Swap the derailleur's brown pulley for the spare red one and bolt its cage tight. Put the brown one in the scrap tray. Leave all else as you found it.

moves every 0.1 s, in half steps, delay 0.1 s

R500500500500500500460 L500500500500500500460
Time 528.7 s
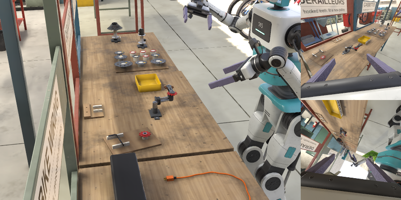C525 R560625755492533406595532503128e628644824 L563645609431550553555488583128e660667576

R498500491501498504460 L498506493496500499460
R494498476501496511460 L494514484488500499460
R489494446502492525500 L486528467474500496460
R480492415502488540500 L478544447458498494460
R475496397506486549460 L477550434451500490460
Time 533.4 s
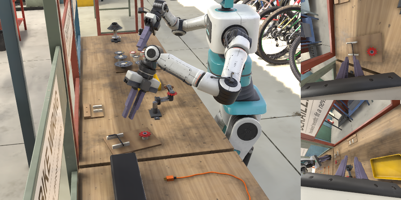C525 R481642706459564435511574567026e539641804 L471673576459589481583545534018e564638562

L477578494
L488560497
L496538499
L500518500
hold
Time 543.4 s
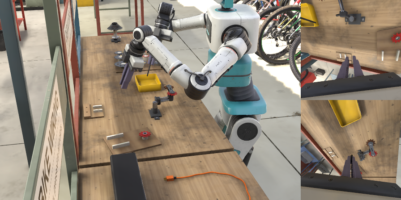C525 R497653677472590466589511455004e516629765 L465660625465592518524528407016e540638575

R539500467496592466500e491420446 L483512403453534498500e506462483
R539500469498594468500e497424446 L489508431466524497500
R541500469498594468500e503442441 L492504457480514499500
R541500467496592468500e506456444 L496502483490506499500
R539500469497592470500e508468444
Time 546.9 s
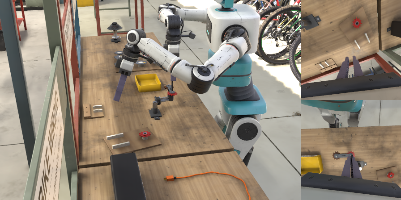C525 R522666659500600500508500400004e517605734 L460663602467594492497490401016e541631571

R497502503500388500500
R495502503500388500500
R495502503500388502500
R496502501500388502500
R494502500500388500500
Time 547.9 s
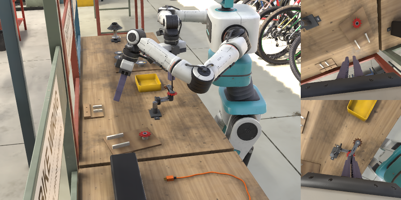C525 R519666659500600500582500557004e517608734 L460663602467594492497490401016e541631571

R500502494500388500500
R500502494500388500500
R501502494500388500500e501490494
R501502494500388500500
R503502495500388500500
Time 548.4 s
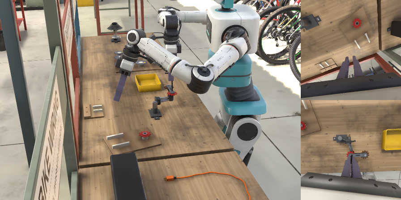C525 R519666658500600500492500600004e517608733 L460663602467594492497490401016e541631571

R503502497500390498500
R505502497500390498500
R505502497500388500500
R504502499500396500500
R504502499500436500500
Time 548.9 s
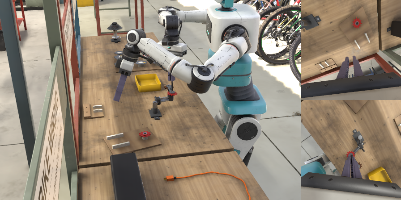C525 R520666657500600500409500542004e517608732 L460663602467594492497490401016e541630571

R502502500500478500500
hold
hold
R500492500
R500484500
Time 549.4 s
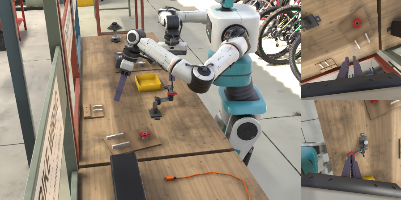C525 R520666657500600499401500515004e517609732 L460663602467594492497490401016e541630571

R500474502502512500500
R501472504500532500500e503470503
R500480508500566500500e503458511
R499492512500598500500e502464517
R498496514500612500500e500478516
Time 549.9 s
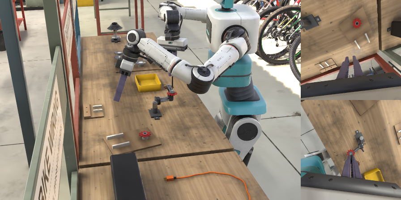C525 R520660658500600500413500549004e518602733 L460663602467594492497490401016e541631571

R498498514500614498500
R497498514500616498500
R497498514500616500500
R498500514500614500500
R498500514500614500500
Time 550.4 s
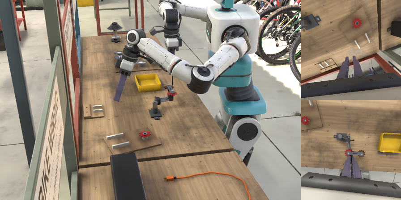C525 R520660662500600500503500600004e518597737 L460663602467594492497490401016e541631571

R498498514500616500500
R499498512500616500500
R498498514500616500500
R498498514500616500500
R498500514500614500500
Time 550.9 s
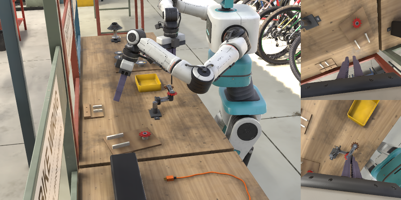C525 R519659666500600500590500543004e518593741 L460663602467594492497490401016e541631571

R499498512500614500500
R498498514500616500500e509468513
R498498514500616500500
R498498514500616500500
R498498514500616500500
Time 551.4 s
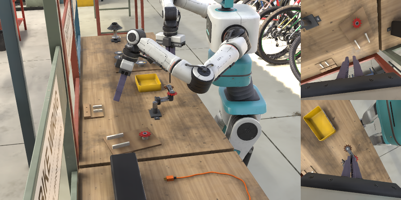C525 R519659670500600500580500440004e520585744 L460663602467594492497490401016e541631571

R498498514500614500500
R498498514500614500500
R497498514502616500500
R497500514502616500500e522462502
R499500512500616500500e524460502
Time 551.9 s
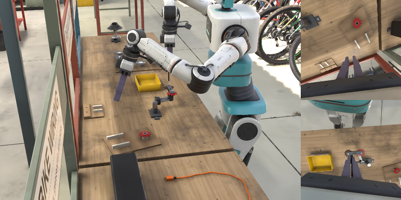C525 R518659674500600500484500401004e524577747 L460663602467594492497490401016e541631571

R499502512500608500500
R499514510500576500500
R499526506500542500500
R500518502500518500500
R500506500
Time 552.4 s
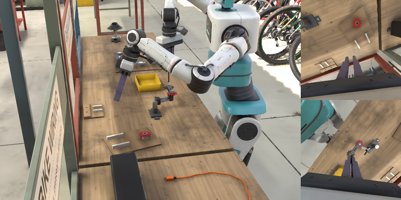C525 R518662676500600500423500436004e528571747 L460663602467594492497490401016e541631571

hold
hold
R500506500
R502514500
R502516500
R500514500
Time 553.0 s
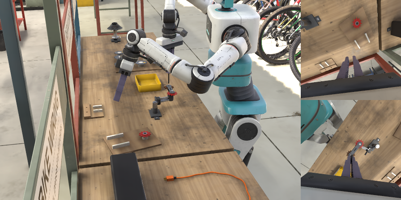C525 R518664676500600500423500437004e528571746 L460663602467594492497490401016e541631571

R498510500
R500508500
hold
hold
R502504500500452500500
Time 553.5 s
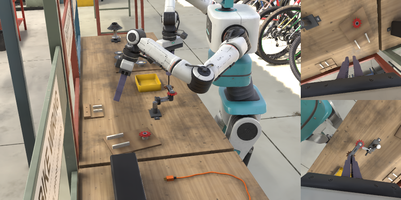C525 R518666676500600500423500437004e527572746 L460663602467594492497490401016e541631571

R503504503500402500500
R501502504500384498500
R501502504500384498500
R499502506498384500500
R499502506498382500500
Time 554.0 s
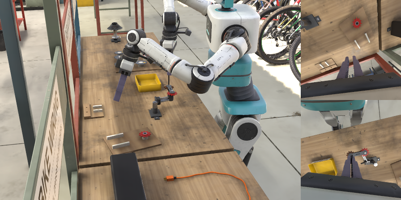C525 R519666677500600501490501400004e523579749 L460663602467594492497490401016e541631571

R497502503500382500500
R495502503500382500500
R495502503500382498500
R496502501499384498500e490526508
R494502500498384500500
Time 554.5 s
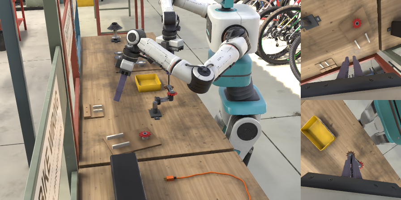C525 R518666678500600501584501446004e519587752 L460663602467594492497490401016e541631571

R494502499498382500500
R495502497500382500500
R495502497500384500500
R497502495498384500500
R497502495499382498500
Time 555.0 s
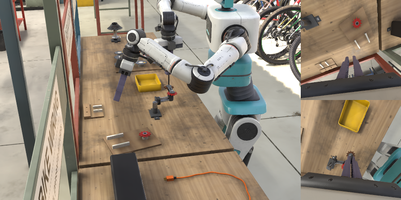C525 R516666678500600501586500550004e517594753 L460663602467594492497490401016e541631571

R498502493500382498500
R500502494500384500500e497514495
R501502494498384500500
R501502494499382498500
R503502495500382498500 L500500500
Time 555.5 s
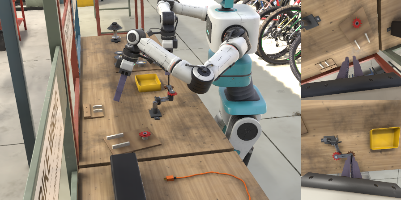C525 R516666677499600500495500600004e516599752 L460663602467594492497490401016e541631571

R503502495500382498500
R505502495500382500500
R505502497500392500500
R502502499500432498500
hold
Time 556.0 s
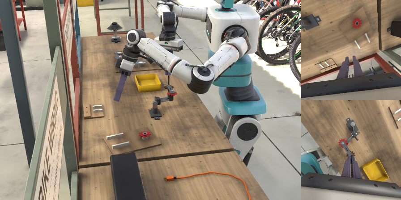C525 R517666676499600500410499543004e515603751 L460663602467594492497490401016e541631571

R500502500500496500500
hold
R500500500
R500484500
R498466508
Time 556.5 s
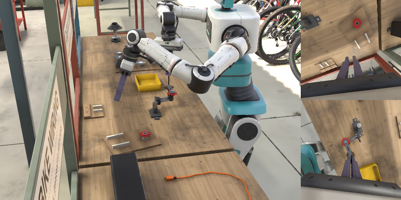C525 R517666676500600500406500533004e515604750 L460663602467594492497490401016e541631571

R487454536496508507500
R472456569492514515500 L501500502500502500500
R461470597491520520500e516478616 L509500515498508500500
R457486613490524522500 L521500530496516499500
R456492617488526522500 L540502555494528499500e508492492
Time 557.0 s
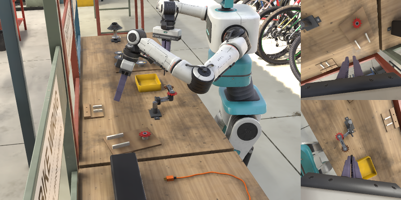C525 R511656689490599496410492542004e517598767 L461663603466594492494490401016e542631571

R456494617487528519500 L554504580492538498500e509488490
R455494619490532516500 L562504596490546498500
R457494621493536513500 L567506604490552498500e490494506
R457494621494540507500 L566506607492554498500e483488510
R459494622495542503500 L563504609492552498500e471482517
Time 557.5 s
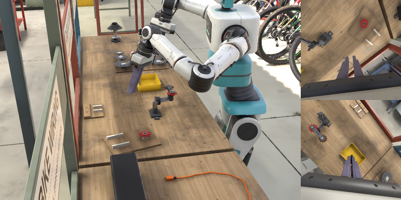C525 R500654722470595491428484567004e533602801 L476664624465594497458482411016e542629571

R460494624495546503500 L563506609493552496500e459484531
R460494624498550501500 L565506609493552494500e453482540
R461494622496550501500 L570506605491550487500e445468548
R461496622496550501500 L578508600489548479500e437456562
R460496624494552500500 L583506595487544472500e433454576
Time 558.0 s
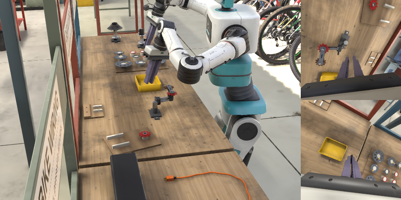C525 R489652756466594500464487592004e551606818 L494666654471595505421479443016e530623580

R461494622494552500500 L585508590488540468500e436466589
R463494623493552502500e531504516 L578522575489536468500
R463494621493552504500e528496513 L563538559494528474500
R465494615493548504500e518502509 L537544534498516485500
R467494605495544503500e509504504 L512538511
